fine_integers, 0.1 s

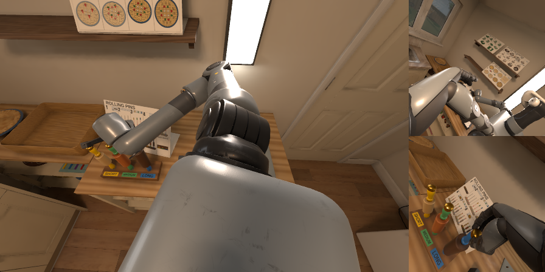R 479 -298 323, 0 2 -100, 65 -76 -1, 19, tips 16 29 123, 25 64 124, 6 65 124, -14 43 56. L 169 294 835, -27 -93 -24, -96 28 -1, 96, tips 17 13 122, 29 -106 123, 6 -107 125, -18 -107 121. Base. Head -71 54. Camera 74 -69 835, 19 -56 -81, -95 -32 0
47937,-29831,32300,-29339,-10782,-150,1851,1622,2908,12296,2503,6367,12430,560,6451,12417,-1354,4259,5636,16891,29424,83528,11455,-15330,9028,9600,1687,1270,12194,2906,-10601,12348,560,-10694,12458,-1799,-10701,12100,0,0,0,-12465,9417

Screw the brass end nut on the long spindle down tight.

47871,-29656,32289,-30937,-5136,84,376,1927,5110,11595,2406,5286,12101,560,5249,11915,-1343,4263,5627,16884,29449,83496,11446,-15324,9035,9600,1684,1264,12196,2906,-10598,12349,560,-10690,12459,-1799,-10702,12099,-2,-7,3,-12447,9405
